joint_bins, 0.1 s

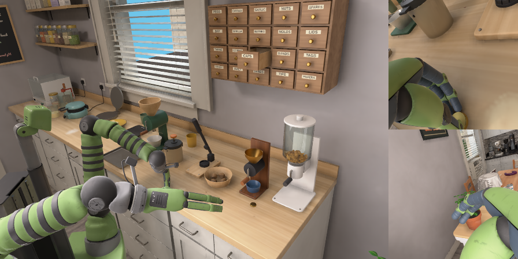R joints -20 -16 -7 90 -21 41 53, 549 -302 408, 55 57 -62, 80 -56 20, 118, tips 15 -28 141, 23 110 144, 6 110 144. L joints -8 -5 8 128 -50 82 127, 397 313 16, 0 -6 -100, 1 -100 6, 34, tips 15 -16 146, 23 -65 143, 6 -66 143. Torso joints 283. Camera 555 -899 888, 1 91 -41, 100 -4 -7

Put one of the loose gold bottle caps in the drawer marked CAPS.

128 128 128 128 128 128 128 255 128 128 128 128 128 128 128 128 128 125 129 131 128 129 125 123 74 128 128 128 128 128 128 128 128 128 128
